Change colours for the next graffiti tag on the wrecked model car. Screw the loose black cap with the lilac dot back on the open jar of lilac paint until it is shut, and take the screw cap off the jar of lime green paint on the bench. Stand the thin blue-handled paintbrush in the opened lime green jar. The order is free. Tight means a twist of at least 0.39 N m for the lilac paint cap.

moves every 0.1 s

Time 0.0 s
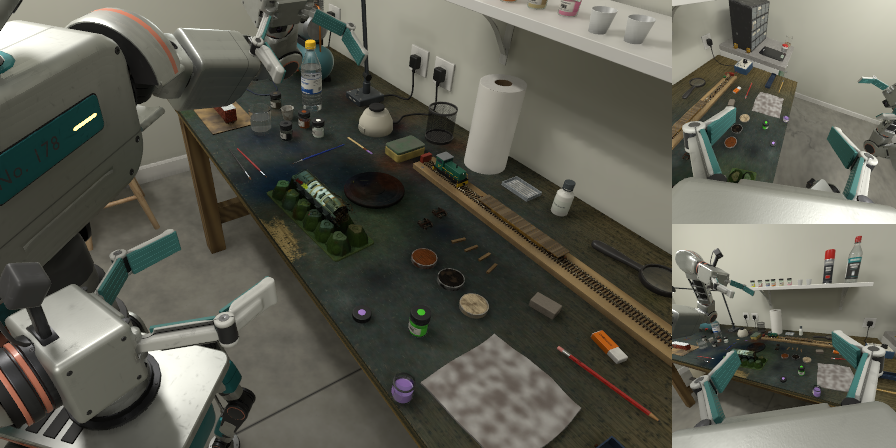C541 R471589335563507577577484438144e405665287 L496574426550550429421495439144e465606527

R500500500500500500460 L500500500500500500460
R501503500500500500460 L506505497501496501460
R503508499500500501460 L515512491503489503460
R506516497499501502460 L521519486505483504460
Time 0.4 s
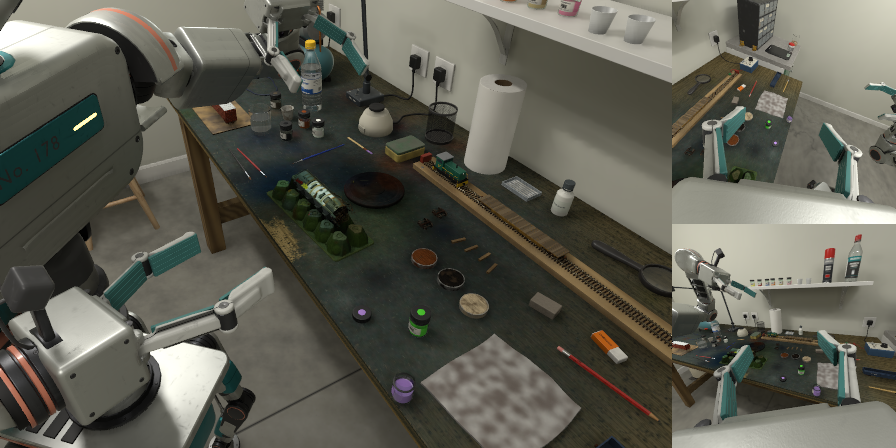C541 R472590335563507577577484438104e404665287 L499577425555552435426494433108e466604526

R509524495499502504460 L524521483506479505460
R510529494499502504460 L522522485506478505460
R512532495498502505469e480509506 L518522487505478506460
R514532495498502505500e483508506 L512522489504478506500
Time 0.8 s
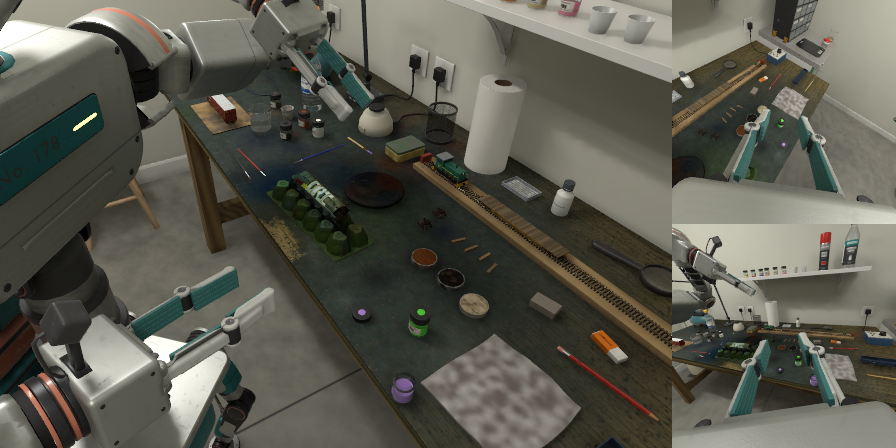C541 R475601333565512575576487437050e398668288 L506585419565561455446495416048e476595518

R517531495498502505500e486507505 L506522490504478507500e521464474
R517531495498503504500e487506503 L500523493504479507500e516457477
R516532494498503504500e487506503 L495522495504479507500e512453478
R515532494498503505500e486505503 L492522498503479507500e510455476
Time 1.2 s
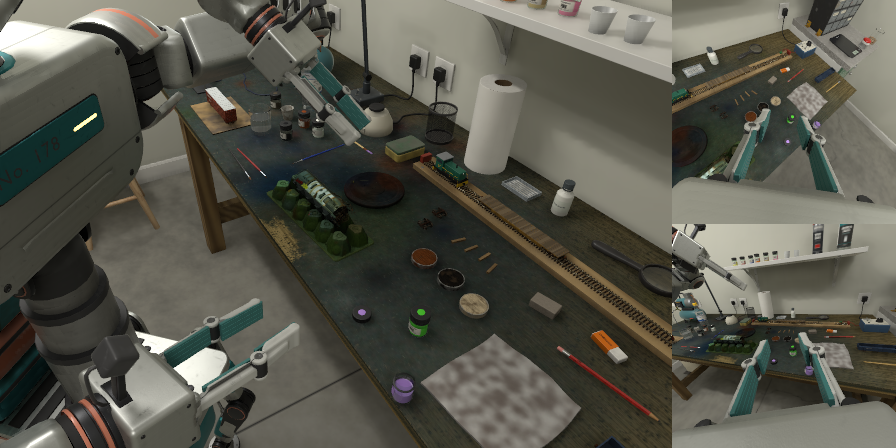C541 R482612331566517573575490435050e393671290 L506594416569568476471495404048e482581509

R515533495499502505500e487504503 L490522498502479508500e509457473
R515532495498502505500e488503503 L491523498502479508500e508461471
R514533494498503505500e490504504 L493523497502479508500e507465469
R514533494498503505500 L497522495501479508500e507471470
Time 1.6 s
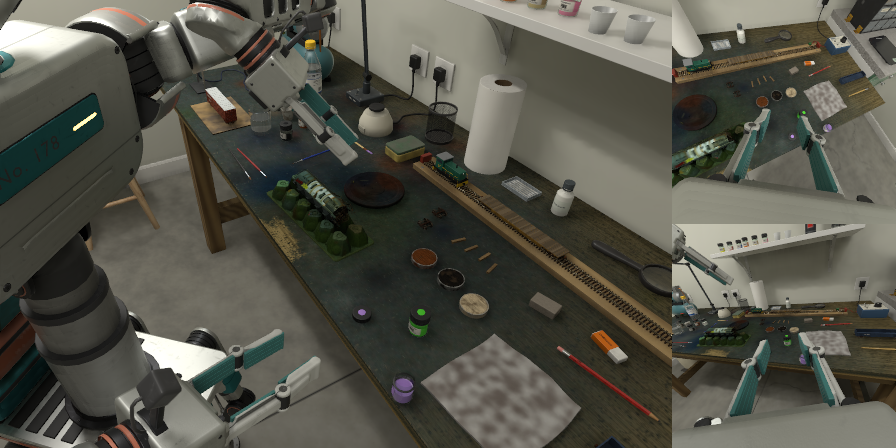C541 R487624329567522571574493433050e388672291 L503602415566575496498496400048e485566499

R514533495498502505500 L499522494500479509500e506477468
R515533495498502505500 L502522493499478509500e505480469
R515533495498503505500 L504523492499479509500e505485471
R514532496498503504500 L504522491499479508500e505487473
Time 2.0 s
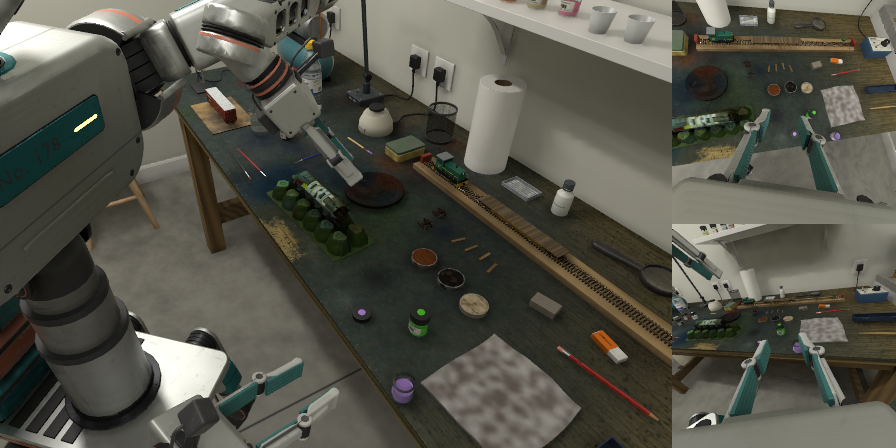C541 R492636328567528569572496431050e386673292 L504610413557582512525496403048e488559488

R514532497498503504500 L504522490498479508500e504489473
R513534498498502505500 L504522491497479507500e504494475
R513535499499502505500 L505523490497479507500e506502477
R513534501499502504500 L505522491496479507500
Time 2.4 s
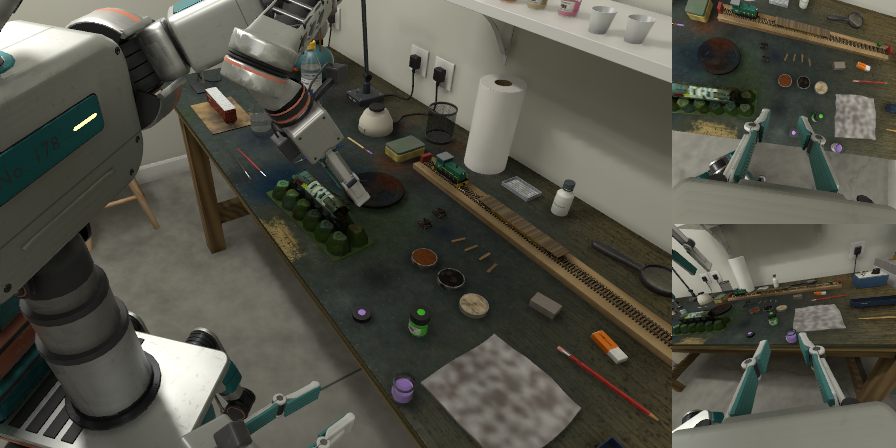C541 R497648327567533566571499429050e385674294 L506618409544587523551497414048e489556479

R512533503498503504500 L504522490495479507500
R512532504 L504522490495479507500
R511532506499501502500 L504523490495479506500e507516487
R509528506 L504523490495479506500e506516489
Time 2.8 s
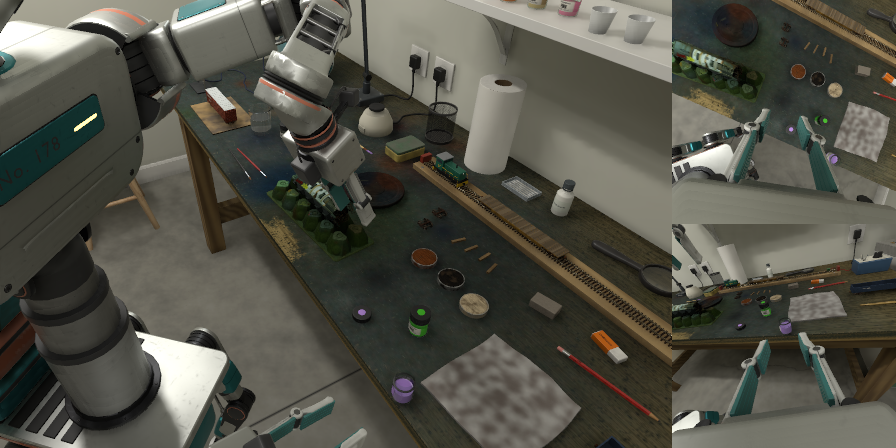C541 R502660329567536565569500428050e384675297 L507626406530591528572498431048e493563472

R507522506 L504522490494480505500
R505517504e499503510 L504522490493480505500
R504513503 L504523490493479504500
R503508502 L505523490493479504500
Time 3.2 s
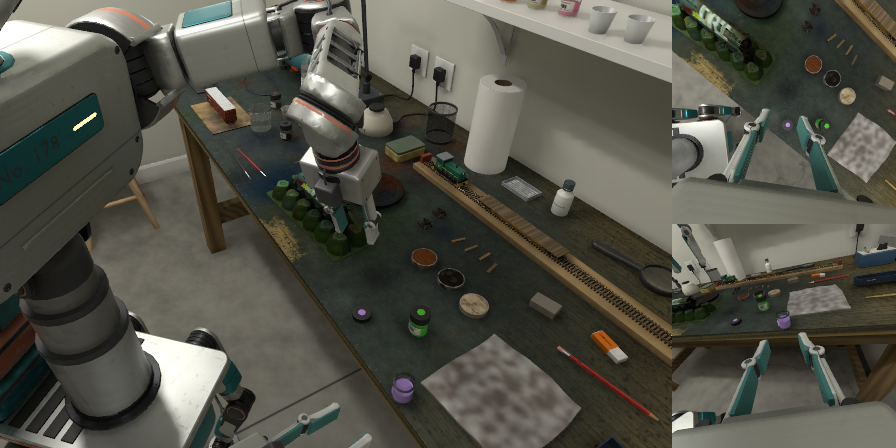C541 R503666330567536565569500428050e383676301 L509635402516595526588498452048e495571469

L505522490493479504500
L504522490492479503500
L504523491492479503500
L504524491492479502500
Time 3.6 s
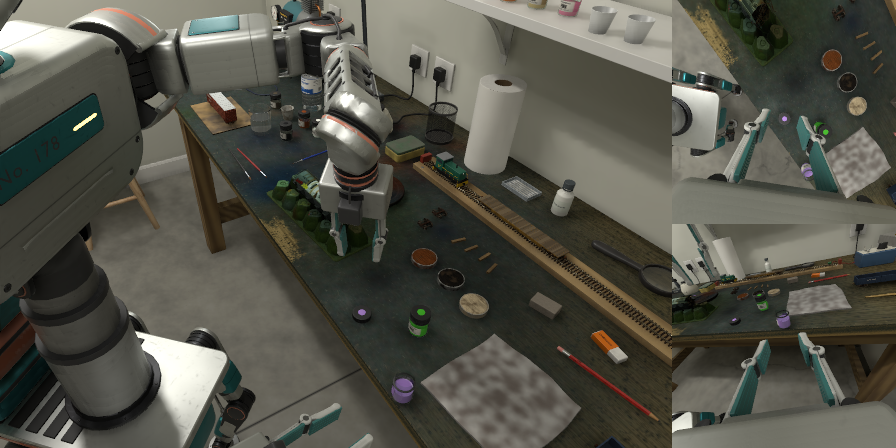C541 R504666331567536565569500428050e383676301 L510643399506598520597499477048e496581469

L504524492492479502500
L503524492492479501500
L503524492492479500500
L503524493492479500500
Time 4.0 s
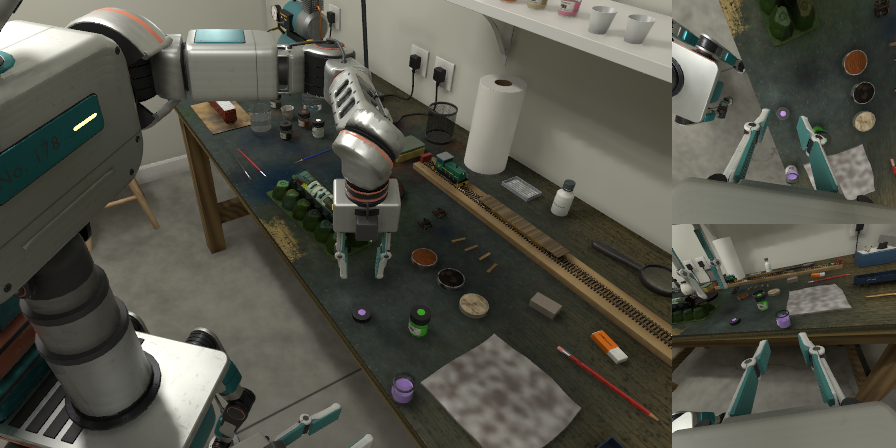C541 R504666331567536565569500428050e383676301 L512651396500599512600499504048e496593470

L503524494492479500500
L502526495492480499500
L502529496492481498500
L501531497494485499500
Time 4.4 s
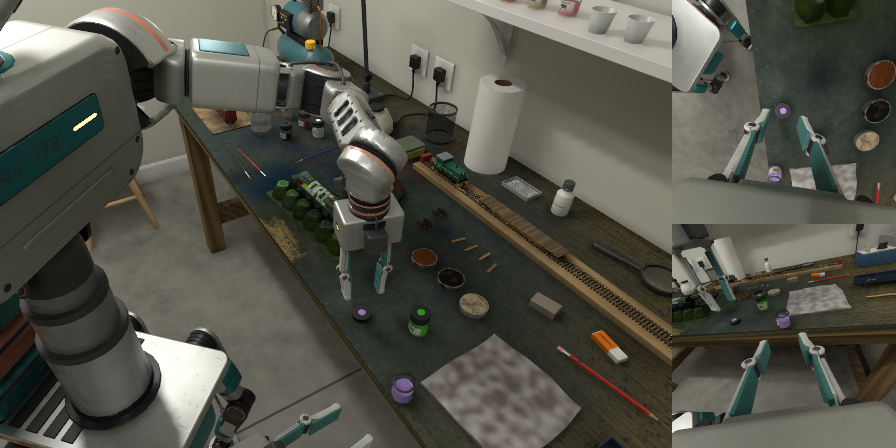C541 R504666331567536565569500428050e383676301 L513661394500600502596500529048e494605474

L501533498
L500526499
L500515500
hold
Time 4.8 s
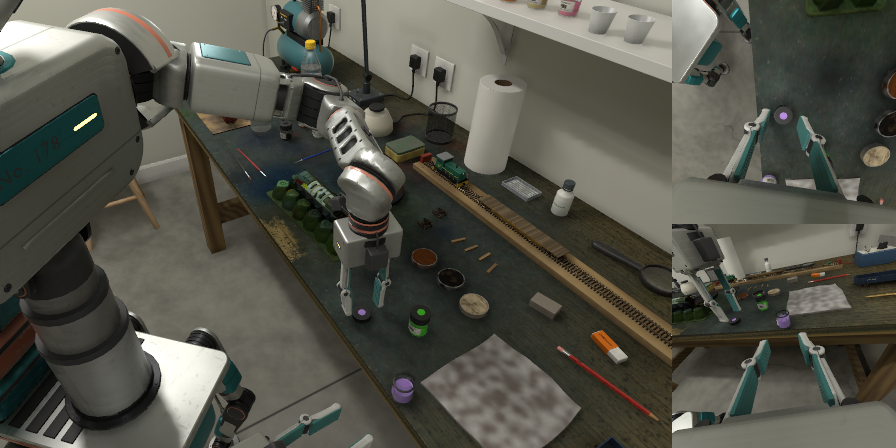C541 R504666331567536565569500428050e383676301 L513669393500600500594500533048e492612475

L500501500
hold
hold
L499506500
L499514500
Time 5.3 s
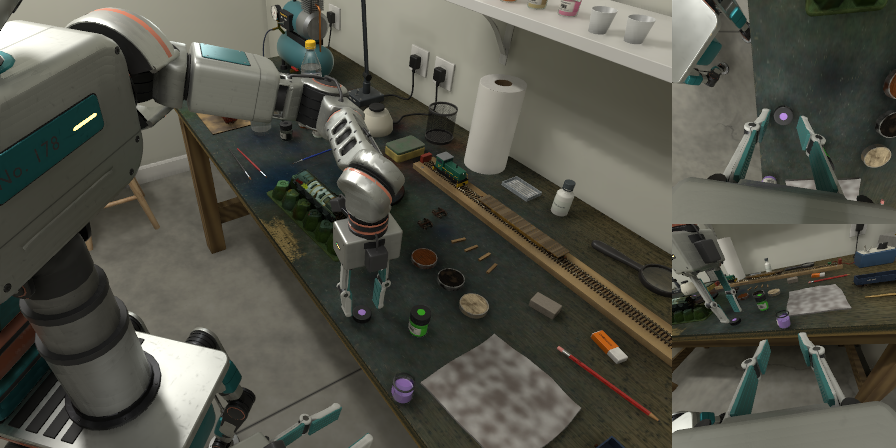C541 R503666331567536565569500428050e383676301 L512670393500600500594500533048e492612475

L499517500
hold
hold
hold
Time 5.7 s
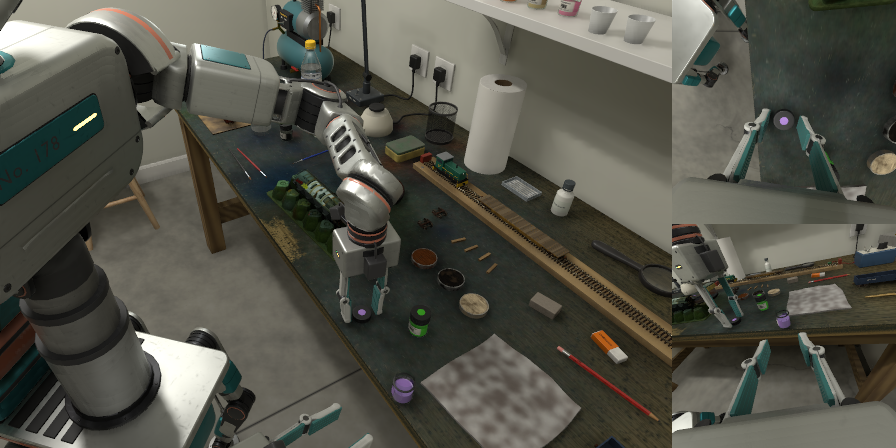C541 R503666331567536565569500428050e383676301 L512674393500600500594500533048e492615475

L500500500500500500460
L501500500500500500460
L500500500500500500460
L500500500500500500465
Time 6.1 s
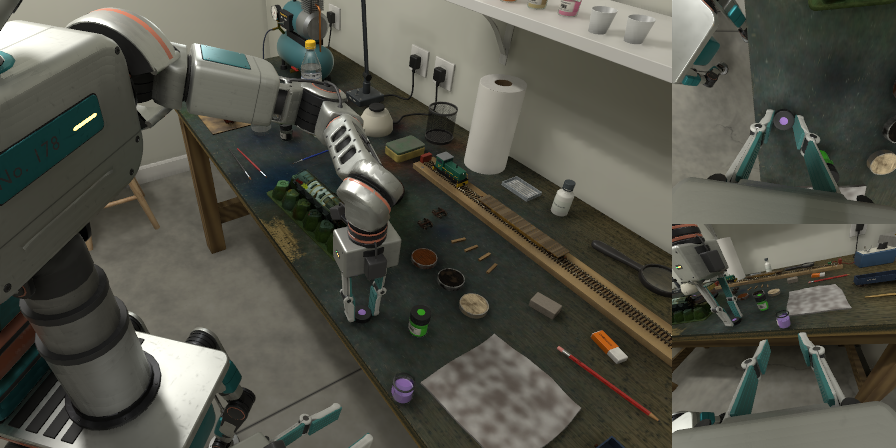C541 R504666331567536565569500428050e383676301 L512674393500600500594500533035e492615475

L500496500
L501481500
L502465496
L506456485500499500500
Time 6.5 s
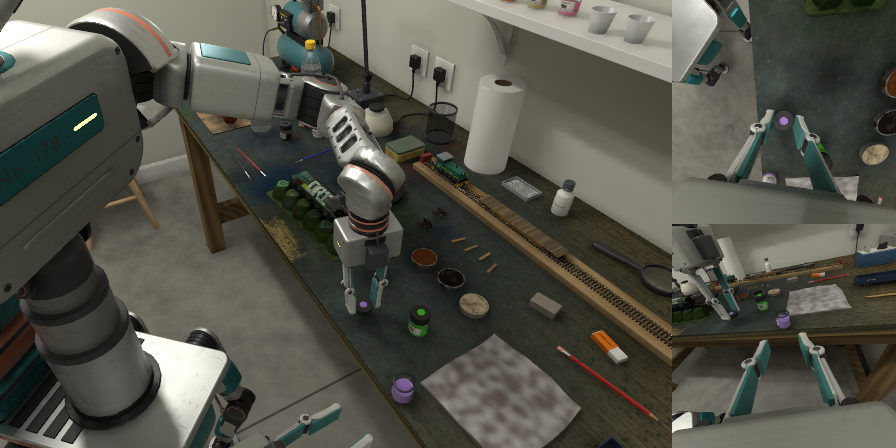C541 R504666331567536565569500428050e383676301 L513666393500600500594500533034e493612475

L510458472
L515469458500498500500
L518481450
L520491445500498499500
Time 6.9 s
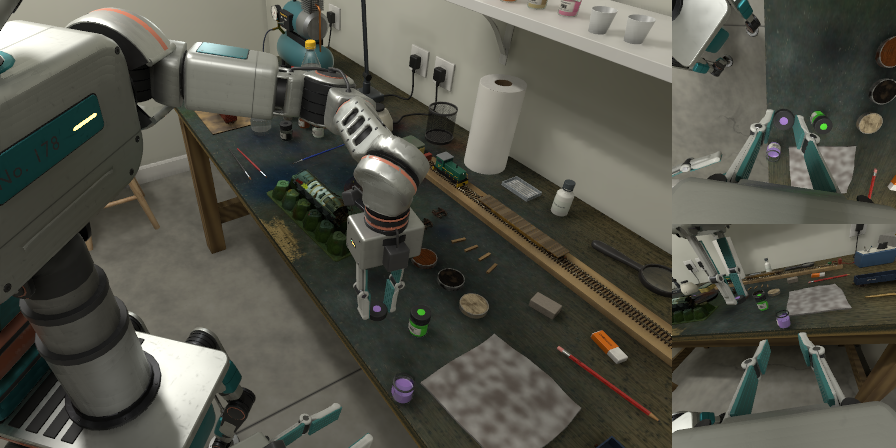C541 R504666331567536564569500428050e383676301 L518656378499600500594501535034e496603461

L521496443
L521500442500498499500
L521501443
L519502447
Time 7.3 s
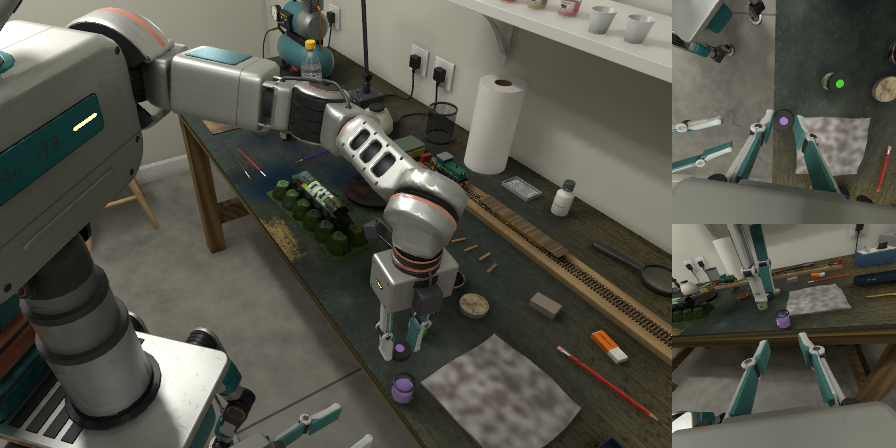C541 R504666331567536564569500428050e383676301 L526655357498600501593501537034e493598436

L518503451499499498500
L515506460
L512511469499499498500
L508511481
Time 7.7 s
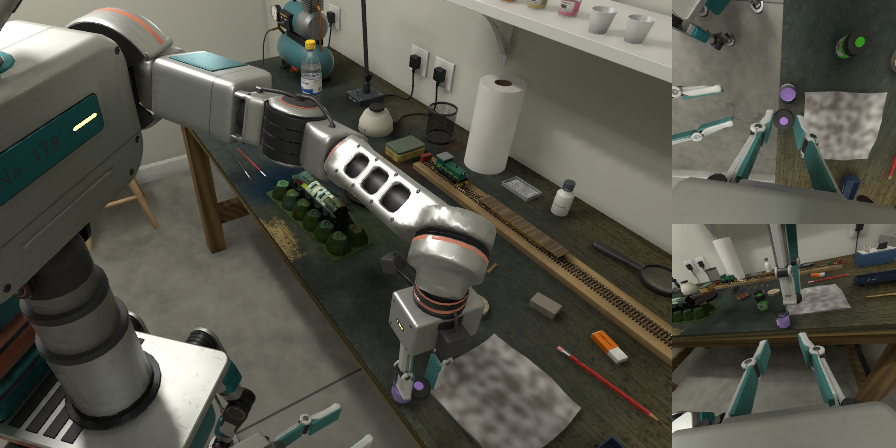C541 R504666331567536564569500428050e383676301 L531657344499600501593501538034e484594414

hold
L503503497
hold
hold
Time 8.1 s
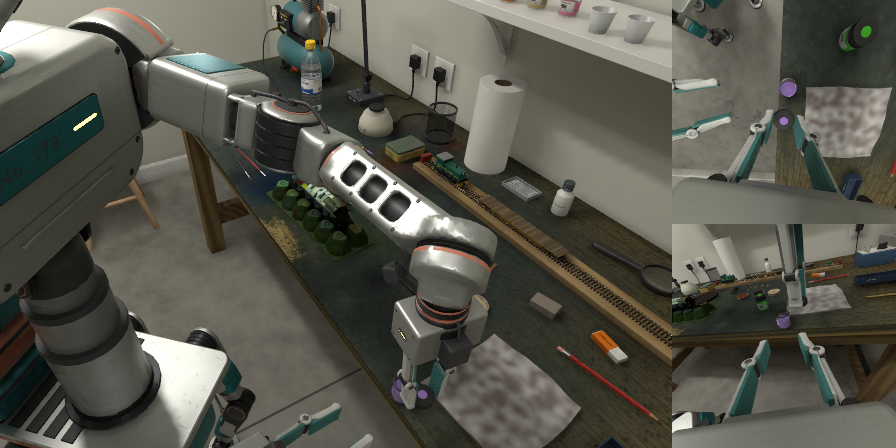C541 R504666331567536565569500428050e383676301 L532659342500600500593500538034e481594410

R501501501 L499500502
R508504508 L495501512
R516507515 L491503523e525509545
R523509521 L489503528
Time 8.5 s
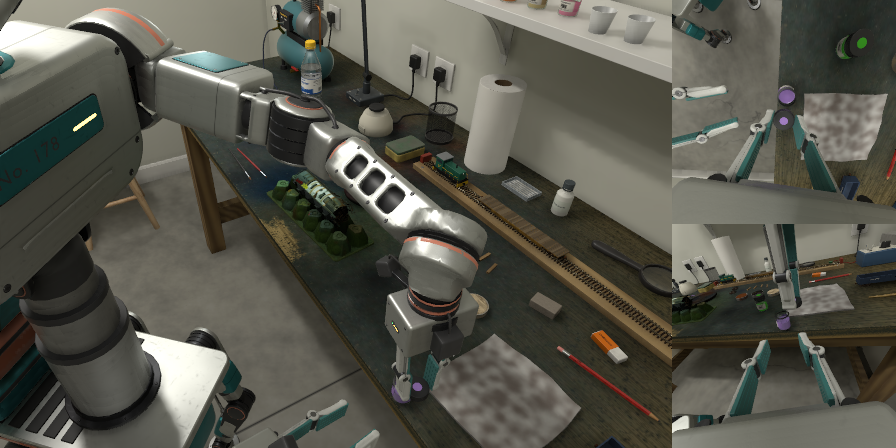C541 R507668334567536565569500428050e385676303 L530659347501600500593499538034e486596417

R527511525 L489503525
R529512526e522498521 L491503517
R530512528e523497523 L495505509
R530510528e523496522 L499506504
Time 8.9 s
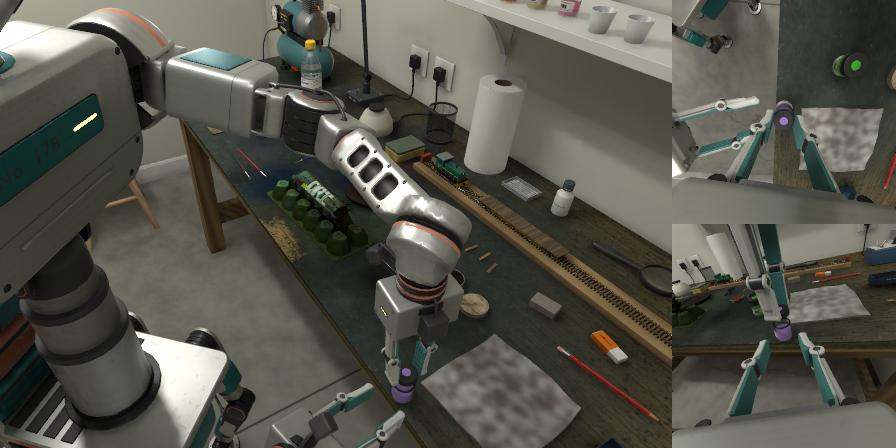C541 R518672344567536565570500428050e393675309 L527660353500600500593500538034e491599428

R528508526e522495519 L500507501
R523506522 L500507500
R517504517 L500507500
R511502510 L500506500
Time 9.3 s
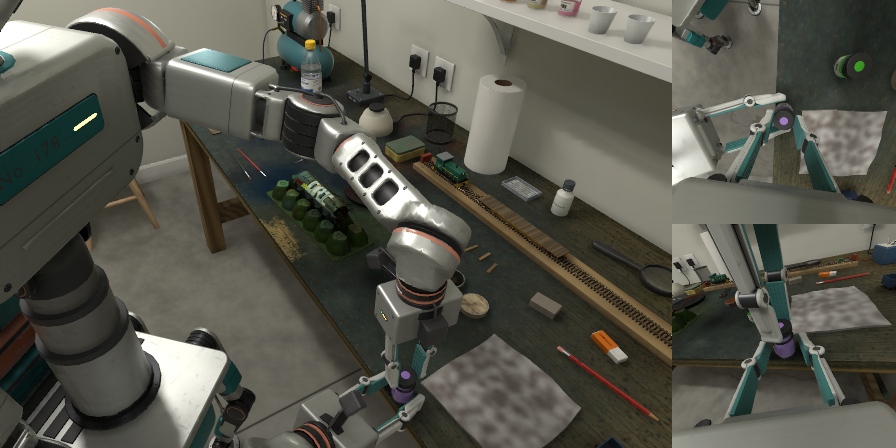C541 R526674351567536565569500428050e400674315 L527663353500600500593500538034e490600428

hold
hold
hold
R500500500500500500460
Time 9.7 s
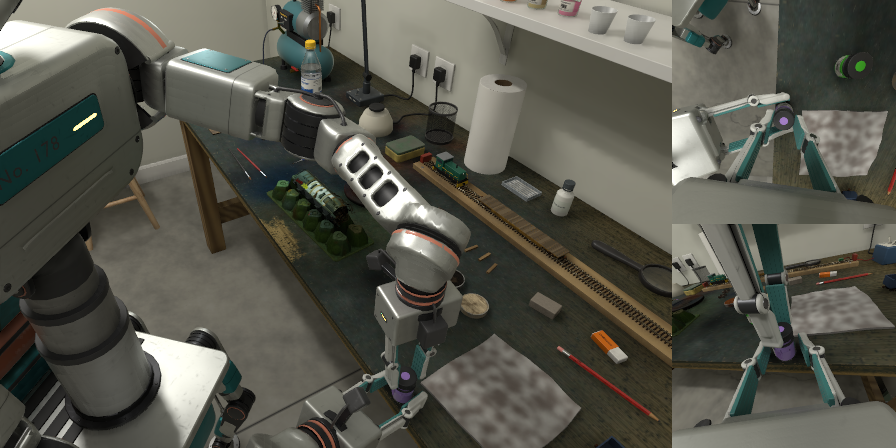C541 R526674352567536565569500428050e401673316 L527663353500600500593500538034e490600428

R500500500500500500460
R500500500500500500460
R500500500500500500460
R500500500500500500490
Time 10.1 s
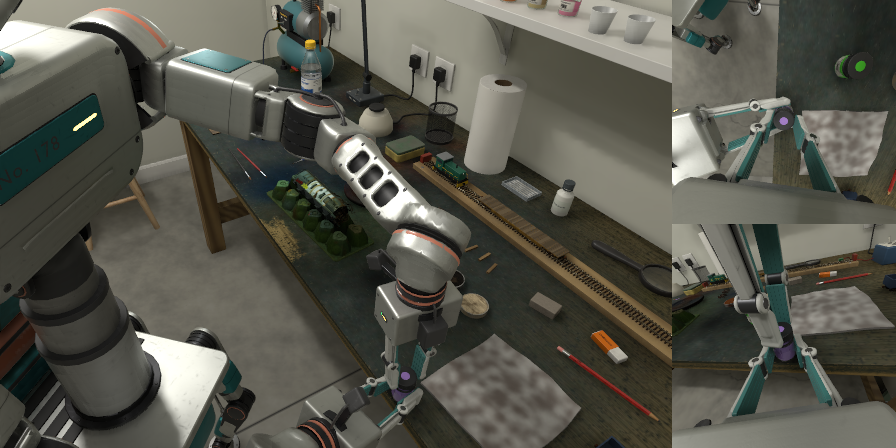C541 R526674352567536565569500428033e401673316 L527663353500600500593500538034e490600428

R500500500500500500490
R500500500500500500490 L500502500
L500507500
L500512500500502500500
L500514500500520500500
L500514500500542500500
L500514500500558500500
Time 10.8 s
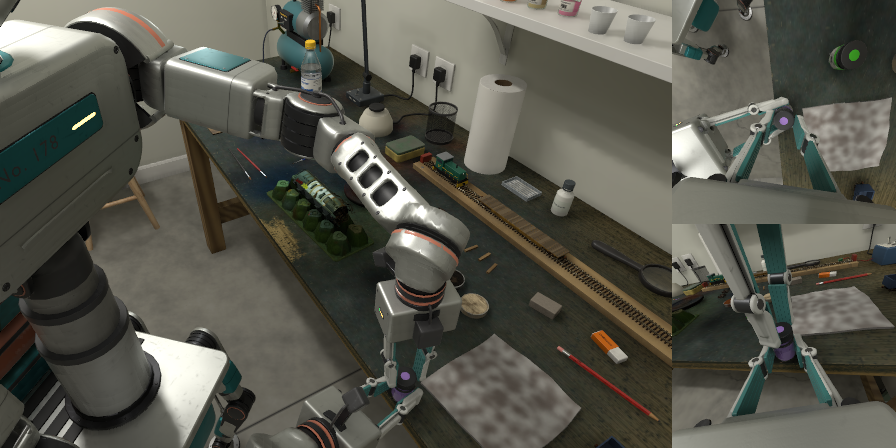C541 R526674352568536564569500428033e401673316 L527663353500600500599500517034e490599428

L500514500500564500500
L500514500500566500500
L500513500500566500500
L500513500500566500500
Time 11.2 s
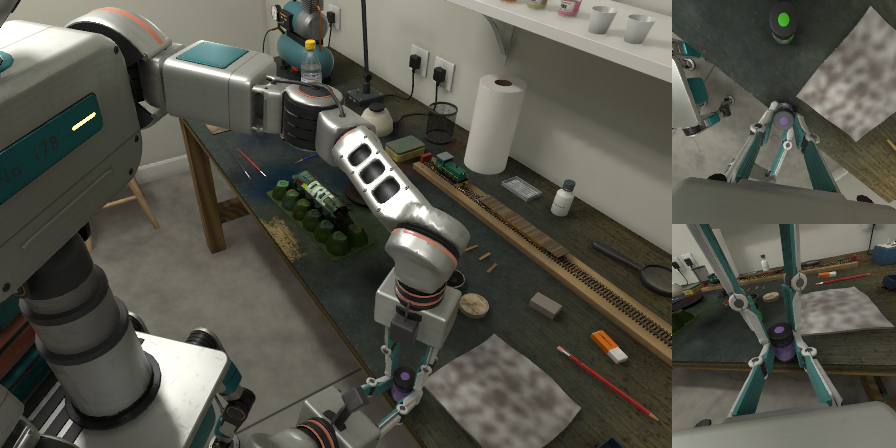C541 R526674352568536564569499428033e401673316 L527663353501600500581500441034e491596429

L499513500500566500500
L499513500500566500500
L499513500500566501500e500502501
L499513500500566501500
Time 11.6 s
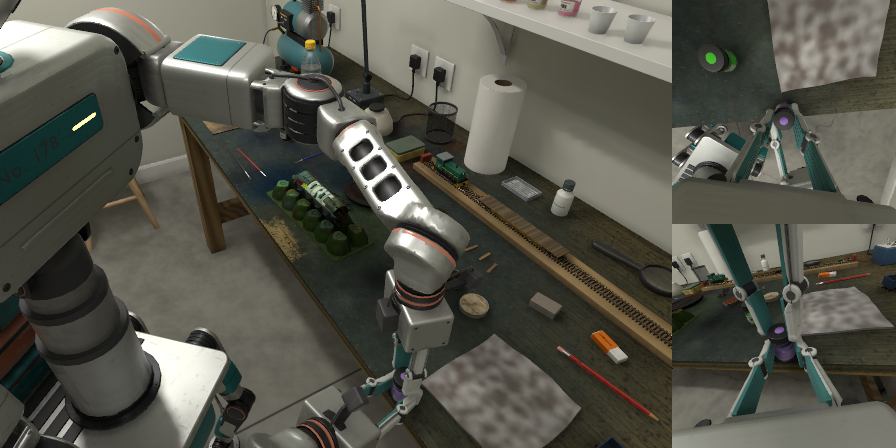C541 R526674352568536564569499428033e401673316 L527664353501600500513500401034e491592429

L499513500500566501500
L499513501500566500500
L499512501500566501500
L499512501500566501500
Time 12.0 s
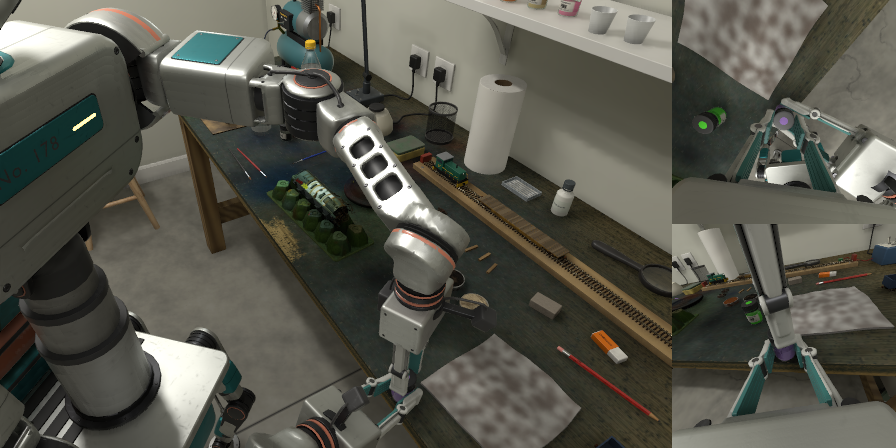C541 R526674352568536564569499428033e401674316 L527664352501600500437500423034e491590428

L499512501500566501500
L499512501500566501500
L499512502500566501500
L500512502500566500500
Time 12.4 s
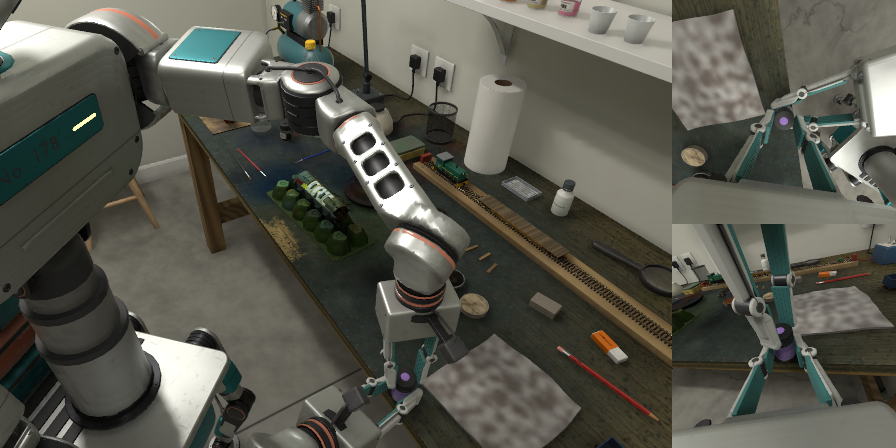C541 R526674352567536564569500428033e401674316 L527664352500600500400500493034e491588428

L500512502500566500500
L500512502501566500500
L500511501501566500500
L501511501501566501500e498504498
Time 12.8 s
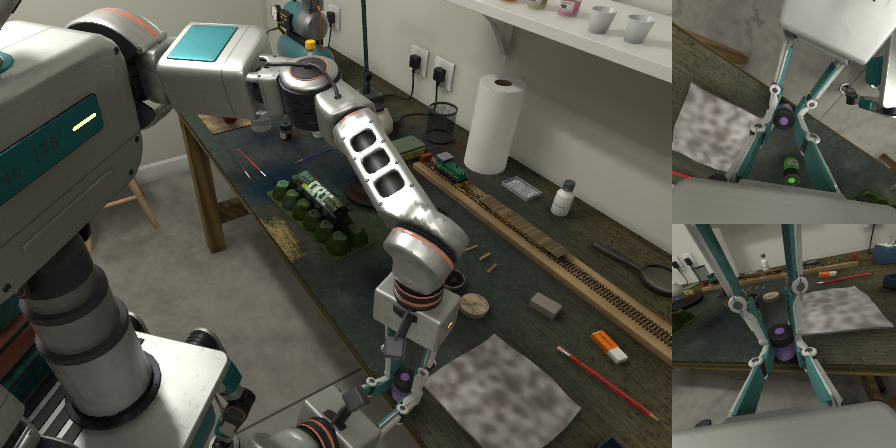C541 R526674352568536564569500428033e401674316 L527664352501600499427501568034e491585428

L501511501501566501500
L501511501500566500500
L500511501500565500500
L501511501500547500500
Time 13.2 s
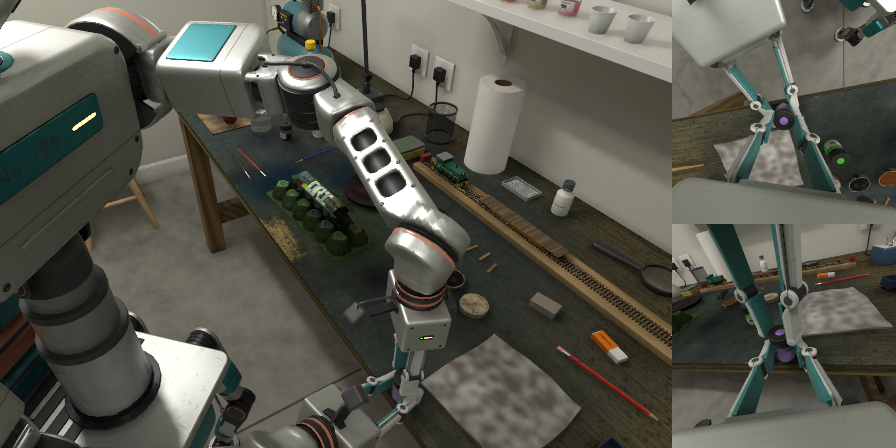C541 R526674352569536563568499427032e401674317 L527664353500600499496501600034e491585427

L501511501501526500500
hold
hold
hold
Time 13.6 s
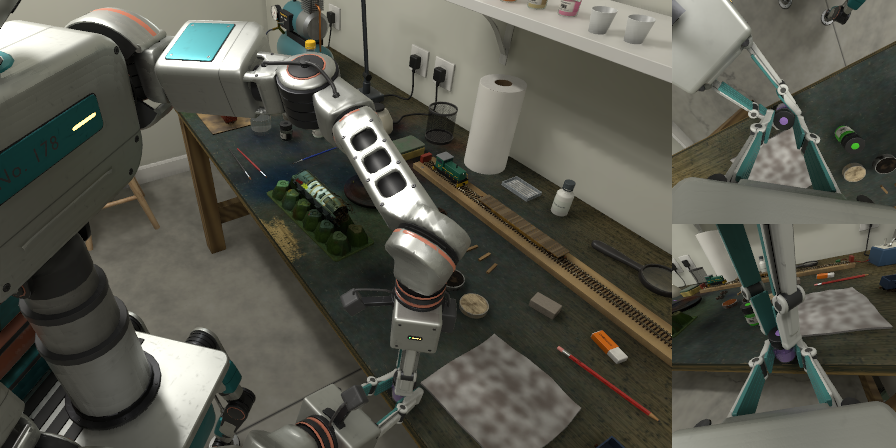C541 R526674352569536563568499426032e401674317 L527664352500600500516500599034e491584427

R499501500500498501517 L501506502
L501501502500503500511
L501500501
hold
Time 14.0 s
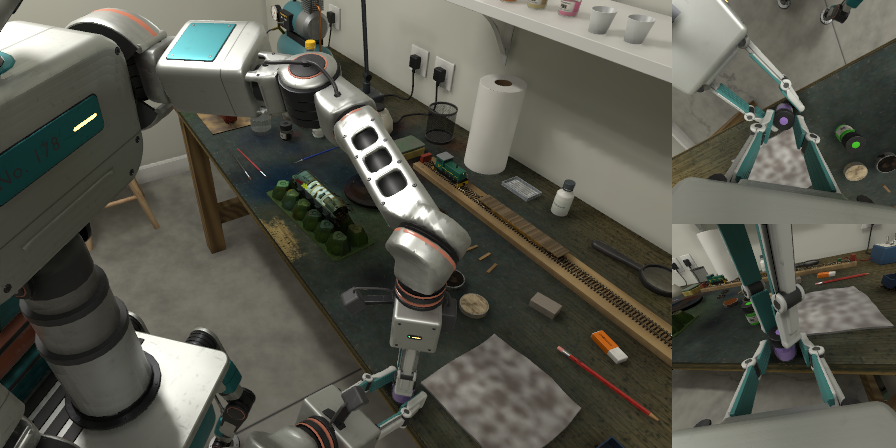C541 R526674352568536564568500427049e401674316 L527664353500600500518500598039e491584428

hold
R498500498 L500498500
R490498489 L500492500
R479494479 L501483503
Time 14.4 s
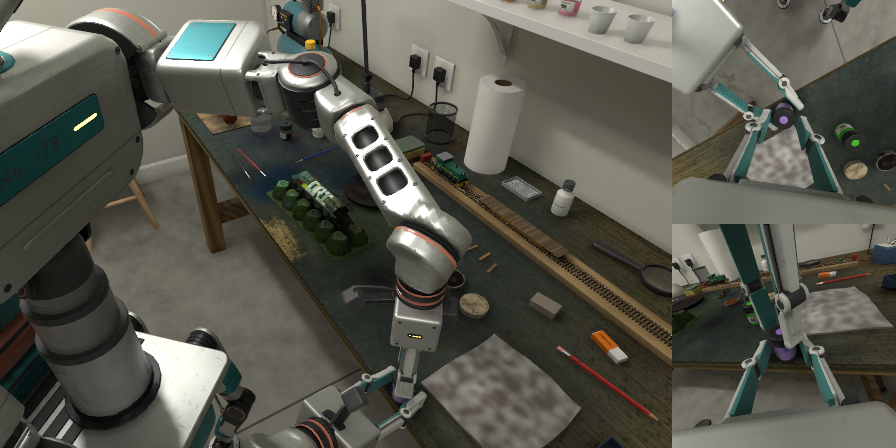C541 R525674351568536564569500428049e400674315 L527663353500600500518500598046e491583427

R466491470e473506481 L504476513
R459488470e467507481 L508474526500498500500
R456487488e464508492 L514482543500497500500
R458487512500501500500 L518491554500497500500
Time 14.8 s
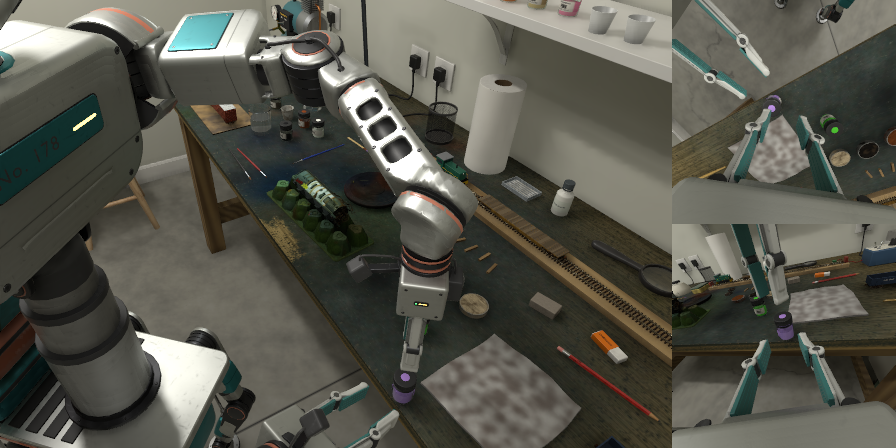C541 R512670342568536564569500427049e389676309 L530654361500600500517500599046e493577436

R467490536 L520499560500497501500
R479492550500501500500 L520504559500497501500
R502495552500501501500e502501535 L515511546501497501500
R522497549500502501500e520497527 L510517530
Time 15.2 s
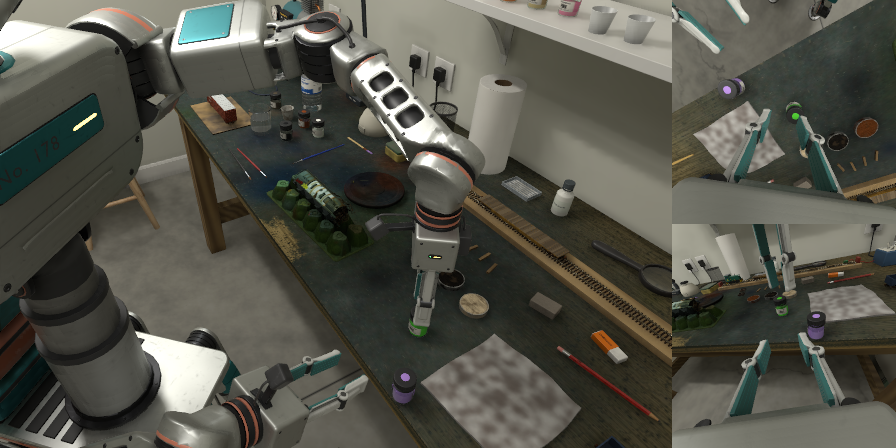C541 R504666356569537562567499426049e382678318 L537655381500600499513501599046e496576454

R539499542e535494518 L504514514
R544501536500502501500e540492507
R539501527e535491501
R528501518e525492500
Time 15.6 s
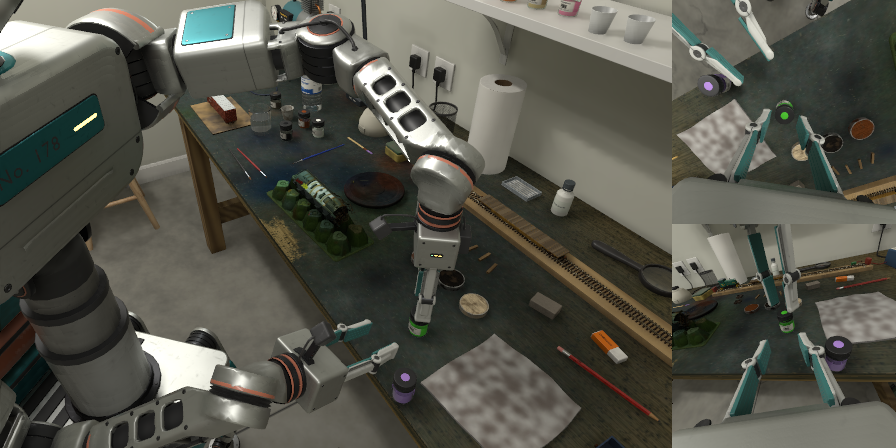C541 R518666370570538561566500425049e395676322 L538659385500600500512500599046e496577456

R516500509 L500500500
R507500504
hold
hold
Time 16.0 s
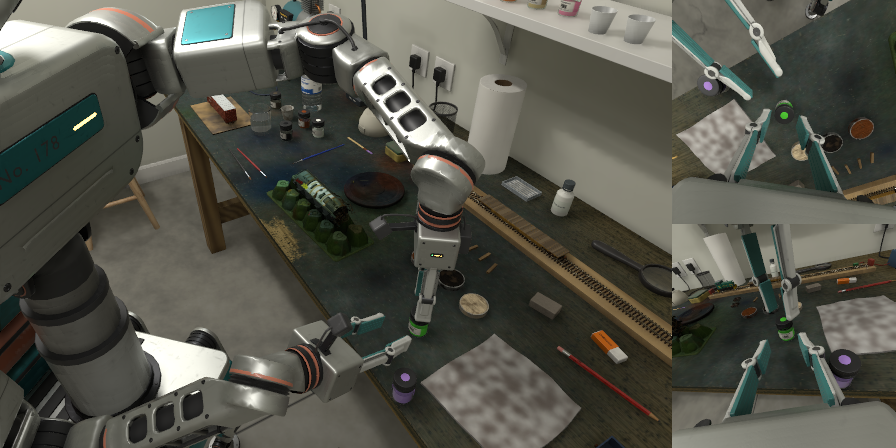C541 R522666373570537561566500424049e399674323 L538659385500600500512500599046e496577456

hold
Re500501492
Re503499477
Re505497463
Re508494457
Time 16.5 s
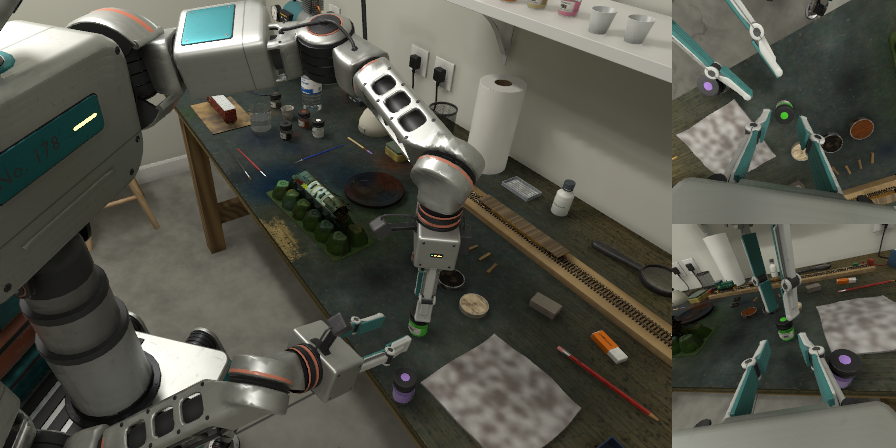C541 R522666373570538561565500424049e400674316 L538659385500600500512500599046e496577456

R500501500500500500500e509492456
Re510489457
Re511487458
R504504503500500500497e513486466
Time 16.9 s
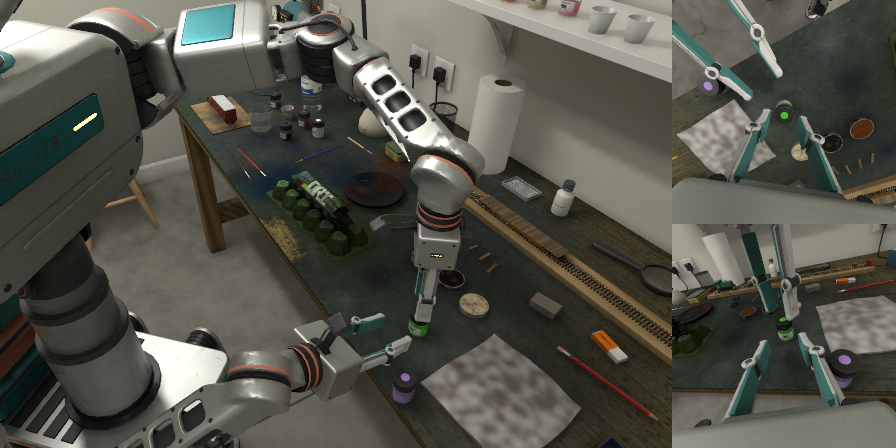C541 R522666373570538560565500424049e404670301 L538659385500600500512500599046e496577456

R515515512500502499500e514491490
R526522520501504499500 L500503500
R532521525501504499500 L500510501
R531515525501503499500 L500515501
